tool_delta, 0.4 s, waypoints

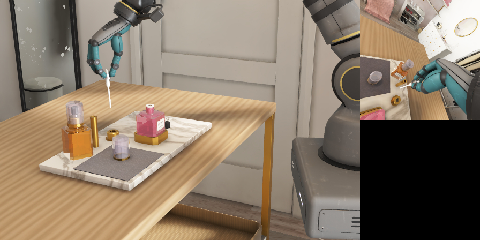R -160 295 1146, 0 100 0, -95 0 -31, 6, tips 13 30 105, 20 48 105, 6 48 105. Camera 1298, -1 33 94, 100 2 0

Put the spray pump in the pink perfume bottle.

R501420492501501468494t500505498i500498499m500498500
